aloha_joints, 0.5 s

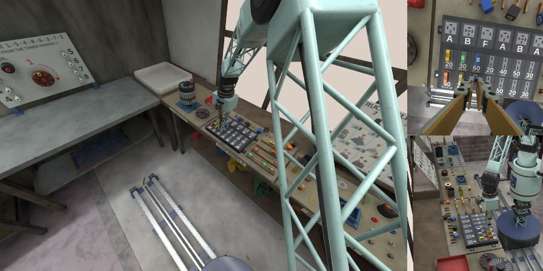R joints -50 47 90 0 44 51, 582 656 64, -1 -1 -100, 0 -100 1, 7. Torso joints 155. Base. Camera 35 267 710, 47 48 -74, 71 -70 0
[-0.873, 0.828, 1.566, -0.006, 0.762, 0.882, 0.04, 0.155, 0.000, 0.000, 0.000]

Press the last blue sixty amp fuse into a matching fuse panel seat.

[-0.872, 0.830, 1.577, -0.001, 0.738, 0.877, 0.00, 0.155, 0.000, 0.000, 0.000]
